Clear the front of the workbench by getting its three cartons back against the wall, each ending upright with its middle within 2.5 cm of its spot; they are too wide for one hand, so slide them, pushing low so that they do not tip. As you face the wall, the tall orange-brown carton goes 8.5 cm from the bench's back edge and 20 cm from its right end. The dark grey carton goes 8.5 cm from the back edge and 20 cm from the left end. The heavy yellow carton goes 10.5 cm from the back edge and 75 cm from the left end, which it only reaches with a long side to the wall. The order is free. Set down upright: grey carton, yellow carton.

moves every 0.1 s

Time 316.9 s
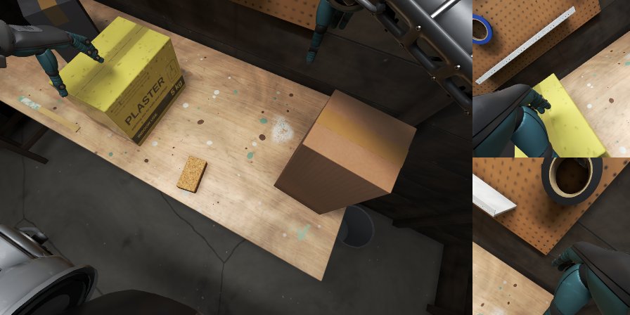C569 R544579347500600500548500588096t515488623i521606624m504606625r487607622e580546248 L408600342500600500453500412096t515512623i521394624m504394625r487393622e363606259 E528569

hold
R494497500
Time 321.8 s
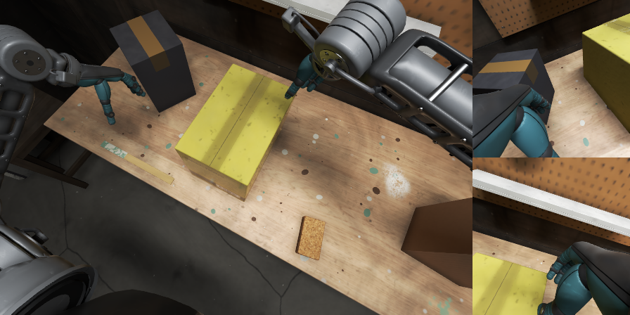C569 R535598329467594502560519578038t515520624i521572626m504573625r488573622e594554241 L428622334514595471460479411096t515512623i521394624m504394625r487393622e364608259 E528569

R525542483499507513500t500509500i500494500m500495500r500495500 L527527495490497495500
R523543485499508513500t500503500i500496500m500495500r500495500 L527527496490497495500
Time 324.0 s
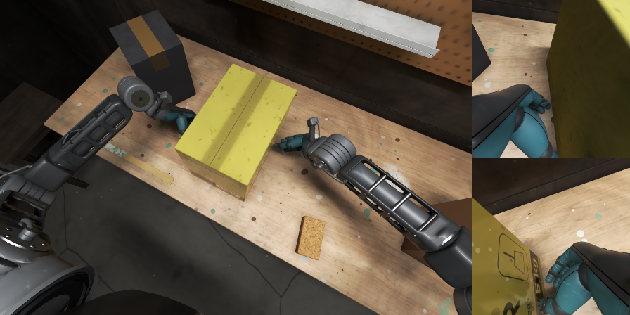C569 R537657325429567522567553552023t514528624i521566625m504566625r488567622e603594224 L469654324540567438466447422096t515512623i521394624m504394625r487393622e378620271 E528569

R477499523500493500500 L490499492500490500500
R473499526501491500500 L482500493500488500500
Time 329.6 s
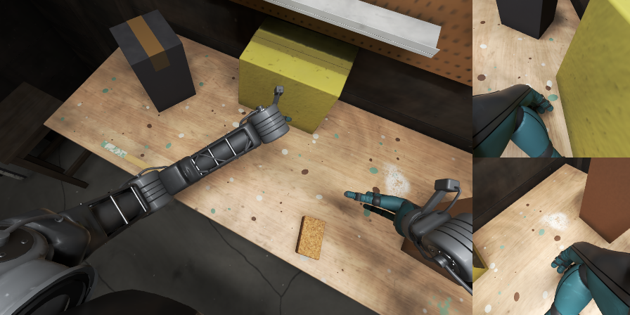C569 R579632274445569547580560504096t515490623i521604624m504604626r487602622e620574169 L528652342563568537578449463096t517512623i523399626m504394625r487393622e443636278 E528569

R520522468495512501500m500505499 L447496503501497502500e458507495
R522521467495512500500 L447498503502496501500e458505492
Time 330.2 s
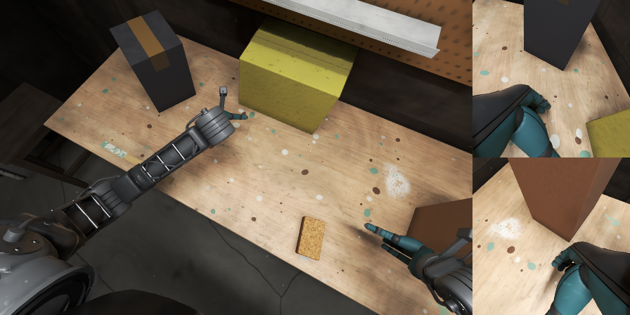C569 R594645252459573554576560477096t515487623i521606624m504606625r487607622e615569149 L492652344558567546582451469096t516513623i521395624m504394625r487393622e415638272 E528569

R527513467498513499500 L446501498503493500500e457495482
R528511468499513498500 L446501499503493500500e457492480
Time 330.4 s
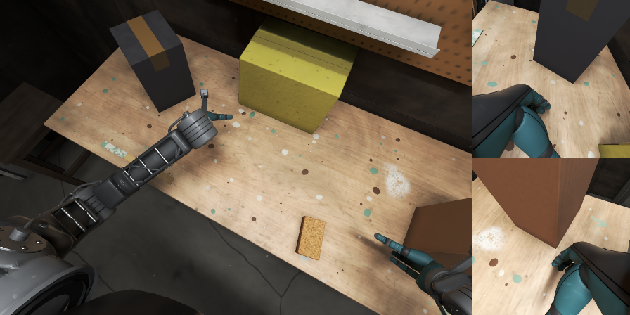C569 R600647245465574557574559468096t515487623i521606624m504606625r487607622e613566143 L480652344555566551583452472096t516513623i521395624m504394625r487393622e405637268 E528569

R528509468500513497500 L447500499504494500500e458490478
R529507468500512497500 L447499500504494500500e460488477
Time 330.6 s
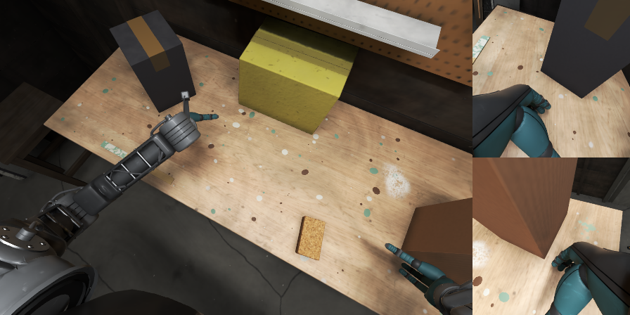C569 R607649238472575560572558462096t515487623i521606624m504606625r487607622e609563138 L469652344553564555584452474096t516513623i521395624m504394625r487393622e396635263 E528569

R530506468501511496500 L447499501504493500500e462485476
R531506470502511495500e484490479 L447498503504493499500e472490469
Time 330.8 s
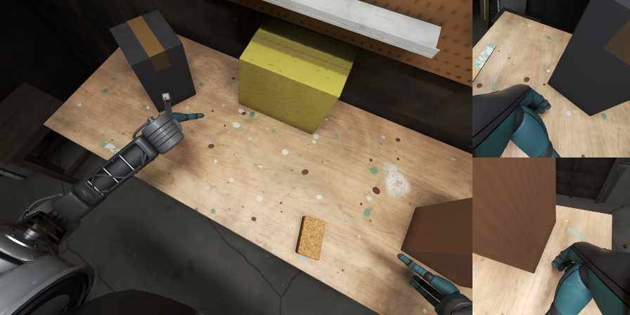C569 R614651231480575563571556456096t515487623i521606624m504606625r487607622e606561133 L457652345551562560585452477096t516513623i521395624m504394625r487393622e387632258 E528569

R532506471503511495500 L447499506504493499500e481495464
R534505472504511494500 L448501510504493499500e484494469
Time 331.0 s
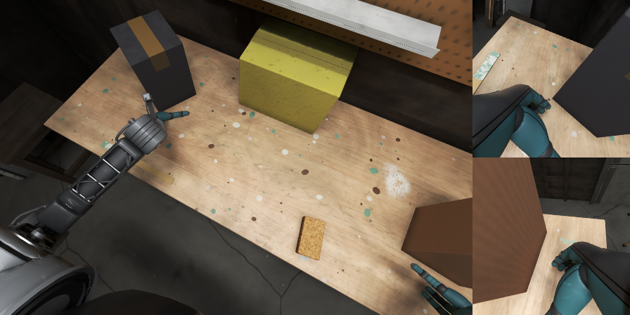C569 R621652225488574566569554452096t515487623i521606624m504606625r487607622e603559129 L445652347548560564586452480096t516513623i521395624m504394625r487393622e383631250 E528569

R534505475505510492500 L451501515505494498500e484490478
R528505485506508492500 L458502519505495498500e488492488
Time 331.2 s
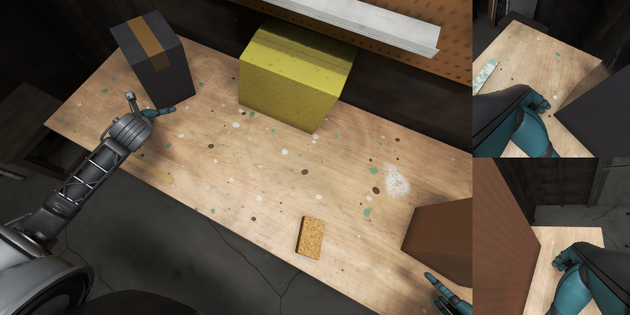C569 R629653220497572570569552449096t515487623i521606624m504606625r487607622e600557126 L435652351547557568585451482096t516513623i521395624m504394625r487393622e379629245 E528569

R521503494506506493500 L468504521504495498500e494496496
R515501502505505494500 L482504521503497498500
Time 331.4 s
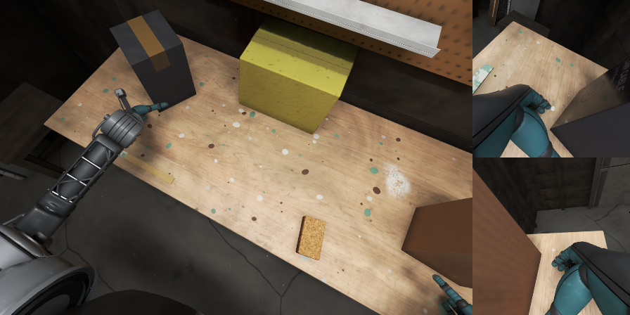C569 R633653220504568573569551449096t515487623i521606624m504606625r487607622e599557125 L429653355545554571585450484096t516513623i521395624m504394625r487393622e378627244 E528569

R510500506504503495500 L492502518502498499500
L497501511
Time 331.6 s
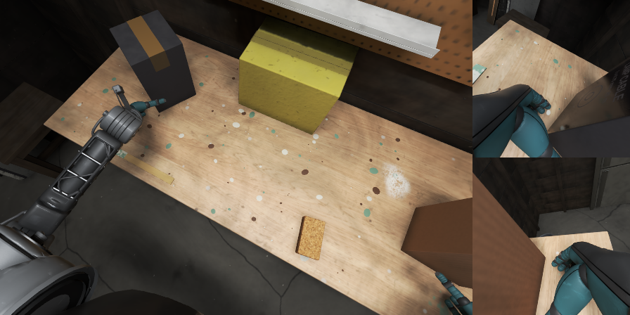C569 R635653221507566575570550449096t515487623i521606624m504606625r487607622e600559125 L428653359545553572585450484096t516513623i521395624m504394625r487393622e378628246 E528569

hold
hold
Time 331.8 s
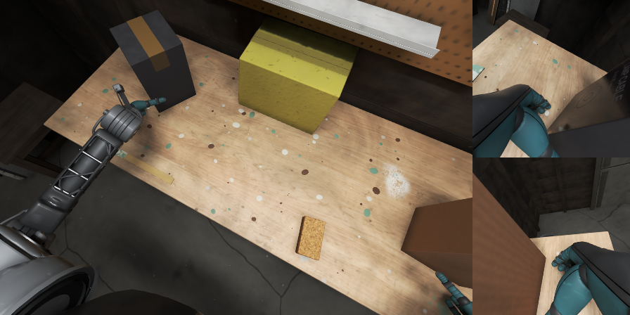C569 R635653221507566575570550449096t515487623i521606624m504606625r487607622e600559126 L428653359545553572585450484096t516513623i521395624m504394625r487393622e379628246 E528569

hold
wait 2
R500501499
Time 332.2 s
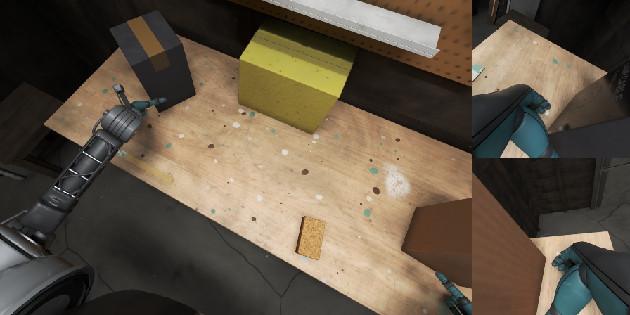C569 R635653221507566575570550449096t515487623i521606624m504606625r487607622e600559126 L428653359545553572585450484096t516513623i521395624m504394625r487393622e379628246 E528569

R500502497
R499502497
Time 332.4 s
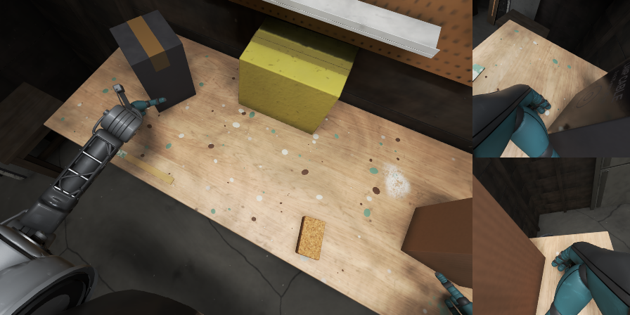C569 R635654221507566575570550449096t515487623i521606624m504606625r487607622e600559125 L428653359545553572585450484096t516513623i521395624m504394625r487393622e379628246 E528569

hold
hold
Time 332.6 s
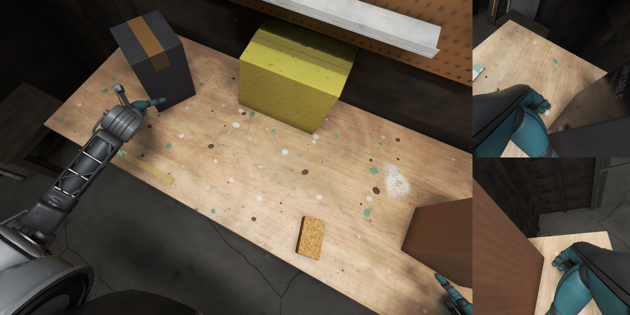C569 R634654220507566575570550449096t515487623i521606624m504606625r487607622e600559125 L428653359545553572585450484096t516513623i521395624m504394625r487393622e379628246 E528569

hold
hold
E493500
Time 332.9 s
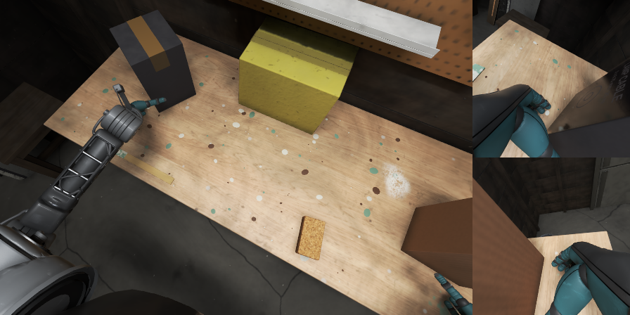C569 R634654220507566575570550449096t515487623i521606624m504606625r487607622e600559125 L428653359545553572585450484096t516513623i521395624m504394625r487393622e379628246 E528569

E471499
E440498
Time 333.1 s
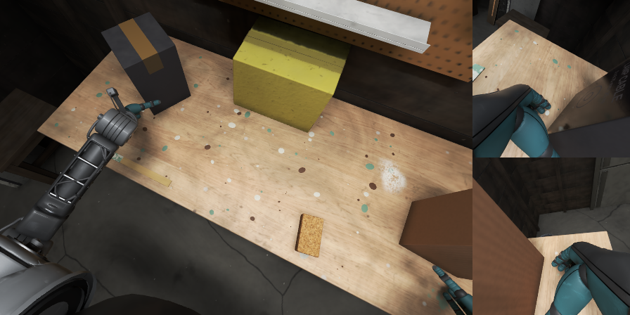C569 R635654229502566575573550453096t515487623i521606624m504606625r487607622e606559132 L420653354540553574586450489096t516513623i521395624m504394625r487393622e378628239 E524569

E414498
E406498
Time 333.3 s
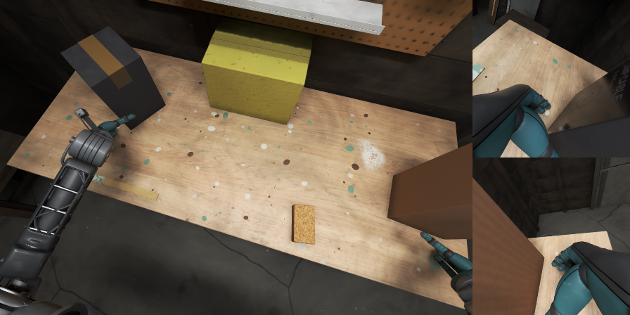C568 R634654255488566574580550468096t515487623i521606624m504606625r487607622e624559154 L399653337525553581586450506096t516513623i521395624m504394625r487393622e380628215 E513568

E419498
E448498
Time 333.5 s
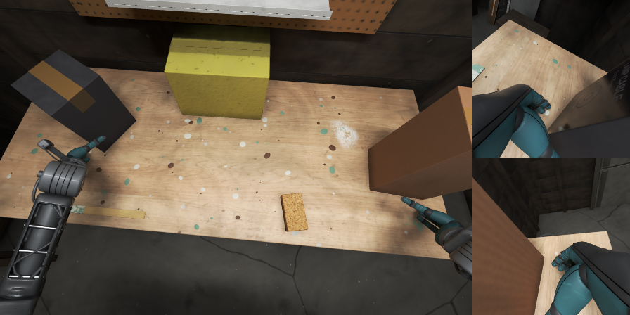C568 R629654278475566571585550483096t515487623i521606624m504606625r487607622e637559178 L383653318511553584584450521096t516513623i521395624m504394625r487393622e385628194 E503568

hold
hold
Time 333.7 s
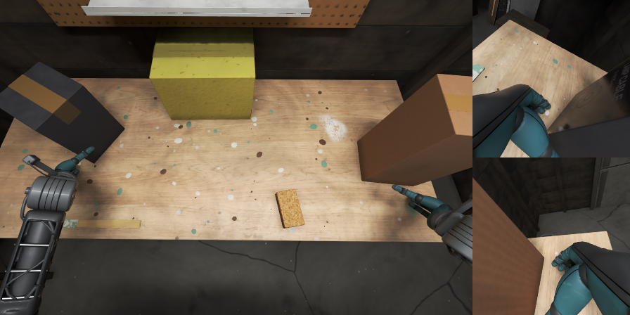C568 R626654285471566569586550487096t515487623i521606624m504606625r487607622e640559185 L379653311506553584583450525096t516513623i521395624m504394625r487393622e388628189 E500568

hold
hold
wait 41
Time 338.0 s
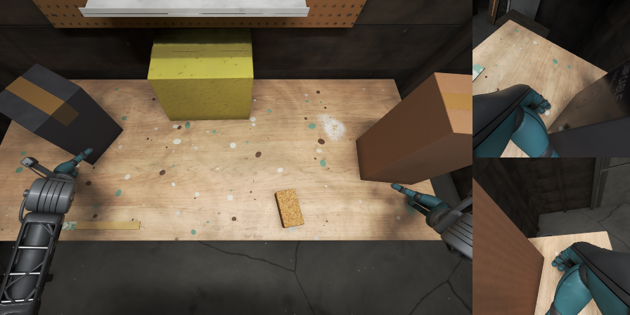C568 R626654285471566569586550488096t515487623i521606624m504606625r487607622e640559185 L378653311506553584583450526096t516513623i521395624m504394625r487393622e388628188 E500568

R500500508 L498500508
R500501516 L495501516
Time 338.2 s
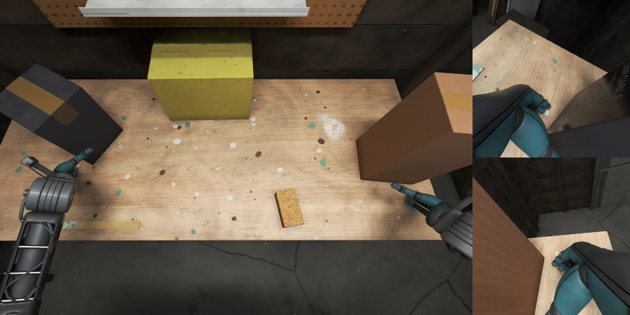C568 R626654286471566569586550488096t515487623i521606624m504606625r487607622e640559187 L378654312506553584583450526096t516513623i521395624m504394625r487393622e388628189 E500568

R500501524500499500500 L492501523
R502502527500496500500 L491501526e495501524
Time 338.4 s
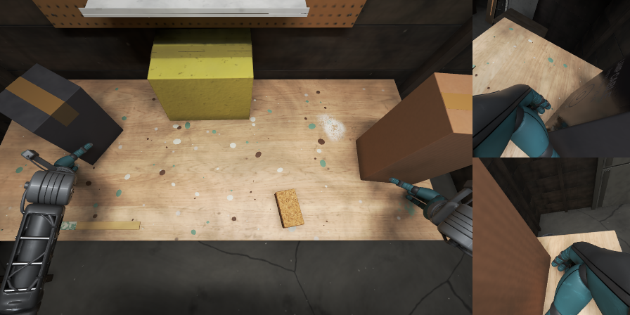C568 R626654291471566569586550488096t515487623i521606624m504606625r487607622e641561190 L376654317506553584583450526096t516513623i521395624m504394625r487393622e388629194 E500568

R507501531500491500500 L492501529500497500500e498502531
R511500535500486500500 L492500533500493500500e504505538
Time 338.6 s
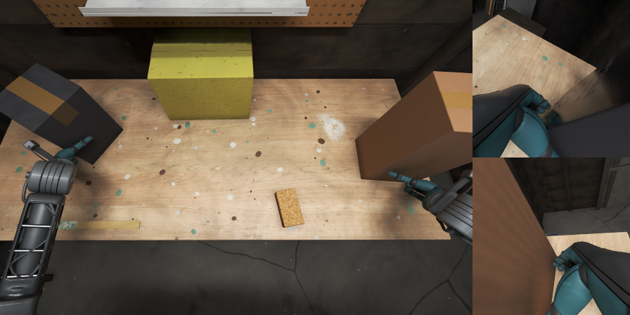C568 R627655297467567567586550493096t514487622i518607623m504606625r487607622e642562195 L374654323505554584582450527096t513514622i521395624m504394625r487393622e387629201 E500568

R512499541501483500500 L492499538501491500500t502498501e508507543
R508499544501483500500t502501501i503498501 L490498542500490500500t503497501e510506547
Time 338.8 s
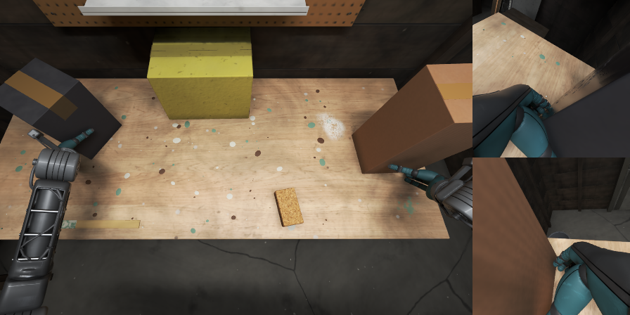C568 R630655305459567562586550503096t513487622i518607623m504606625r487607622e642564199 L373655330499553585581450532096t512515622i521393624m504393625r487393622e388631209 E500568

R504499543501485500500t503501501i504498501 L488498541500489499500t505496502e512503549
R501498542502487500500i504497501 L487499540500489499500
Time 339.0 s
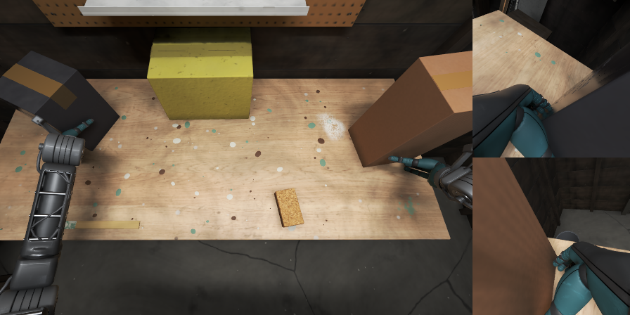C568 R631655313452567557586550512096t514487623i520607623m504606625r487607622e643566204 L371654338493553584578450538096t511515621i521393624m504393625r487393622e391632219 E500568

R497498542502490500500i504497501 L486499539500489499500t507495502
R493499541501492500500t503501500 L485499539500489499500t508494503
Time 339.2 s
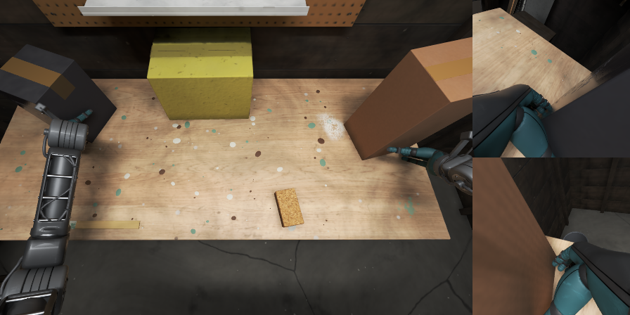C568 R631655321448567554584550519096t514488623i521607623m504606625r487607622e643569211 L368654346486553583575450544096t511515622i521393624m504393625r487393622e394631229 E500568

R489500541i503497501 L483499538500489500500t508493503m500501500
R486500541501498500500i502497501 L480499537500489500500t509492503i500502501
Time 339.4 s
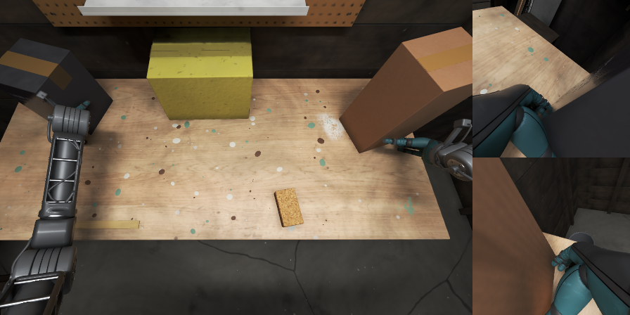C568 R630655329446567552584550522096t514488623i522606624m504606625r487607622e642571217 L365654354480553582571450550096t512515622i521393624m504393625r487393622e397629239 E500568

R484500539500501500500i501496501 L479499537500489499500t508492503m500502500
R483500537500503500500i500496501 L479499535500489499500t508492503i500503501
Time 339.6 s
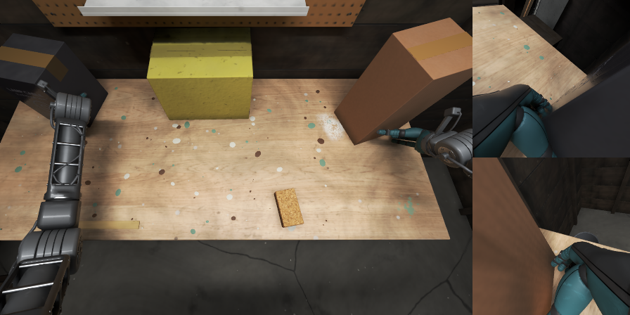C568 R627655337446567552584550522096t514487622i522604624m504606625r487607622e640574224 L361654361474554580567451555096t513515622i521392624m504393625r487393622e401625249 E500568

R482499537501506500500t504501501 L480499530501490499500t508492503m500502501
R480499537501509500500i500496501e488508533 L483499524501492499500t508491503i500504501
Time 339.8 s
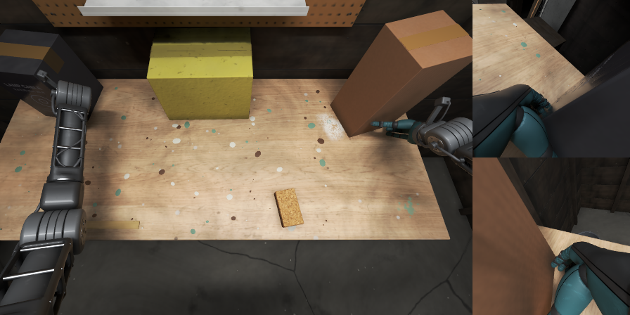C568 R624655344448566554584550519096t514487622i522603625m504606625r487607622e638577230 L357654368468553578563450560096t514514622i521393624m504393625r487393622e404619257 E500568

R480500536500511500500t505502500i500498501 L486499517500494499500i500504502
R481500535500513500500i500501500 L490499512500496499500t508491503m500503501
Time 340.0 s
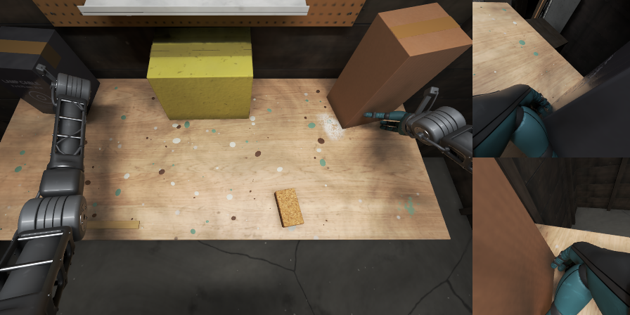C568 R620654352453566558586550512096t513486622i521601625m504606625r487607622e635578238 L354654371465554577561451562096t514514622i521393623m504393625r487393622e405614263 E500568

R483500531500513500500t506504501i500503499 L492499507t508490503i500505502
R486500526500511499500t506504501i501503499
